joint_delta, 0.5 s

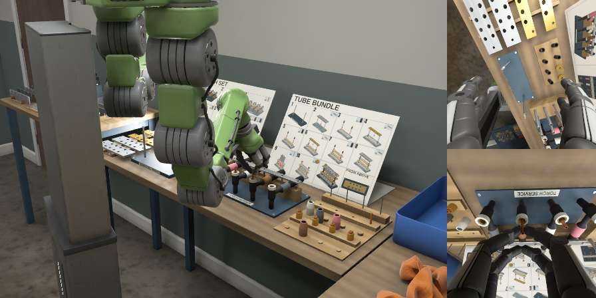R joints -46 -2 24 98 128 119 75, 448 105 973, 42 13 -90, -29 96 0, 2, tips 18 -7 147, 18 11 147, -18 7 146, -18 -7 146. L joints 60 -5 84 38 114 155 -132, 302 589 1068, 0 0 -100, 100 -9 0, 126, tips 18 74 147, 18 -74 147, -18 -74 147, -18 74 147. Torso joints 802. Base. Camera -263 -995 1529, 44 82 -35, 88 -48 0

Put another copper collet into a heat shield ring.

R500500486496515473519498t500504498i500493498m500498499r500503499 B500500500
